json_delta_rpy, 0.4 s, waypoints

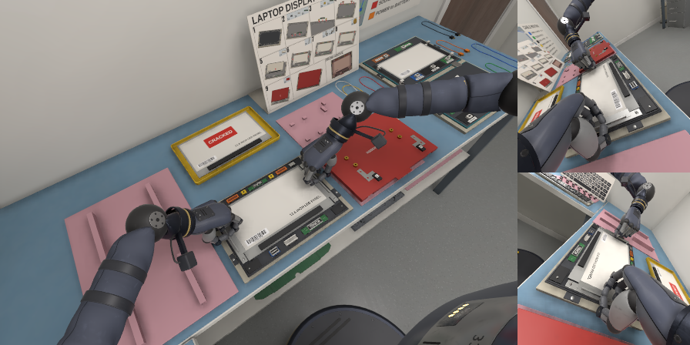R 479 -158 -1, -13 7 -99, 14 99 6, 0, tips 18 39 106, 20 53 108, 7 45 62, -10 43 56, -22 42 51. L 487 122 5, -13 -12 -98, -8 99 -11, 0, tips 17 -39 106, 19 -54 107, 7 -45 62, -10 -42 56, -22 -42 51. Base. Camera 216 185 634, 50 -30 -82, -57 -82 -5

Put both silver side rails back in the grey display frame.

{"right": {"position": {"x": 0.6, "y": -0.8, "z": -0.6}, "rotation": {"roll": 0.7, "pitch": 0.1, "yaw": -0.1}, "thumb": {"thumb_x": 2.4, "thumb_y": 12.0, "thumb_z": -7.9}, "index": {"index_x": 1.8, "index_y": -10.8, "index_z": -7.5}, "middle": {"middle_x": 0.0, "middle_y": 0.0, "middle_z": -0.1}, "ring": {"ring_x": -0.1, "ring_y": 0.3, "ring_z": -0.2}, "little": {"little_x": 0.4, "little_y": -0.4, "little_z": 0.6}}, "left": {"position": {"x": 0.8, "y": -0.2, "z": 8.0}, "rotation": {"roll": 0.7, "pitch": 0.0, "yaw": 0.0}, "thumb": {"thumb_x": 2.2, "thumb_y": -11.8, "thumb_z": -7.9}, "index": {"index_x": 2.7, "index_y": 11.1, "index_z": -7.3}, "middle": {"middle_x": 0.0, "middle_y": 0.4, "middle_z": 0.2}, "ring": {"ring_x": -0.1, "ring_y": -0.2, "ring_z": -0.1}, "little": {"little_x": 0.5, "little_y": 0.4, "little_z": 0.2}}}
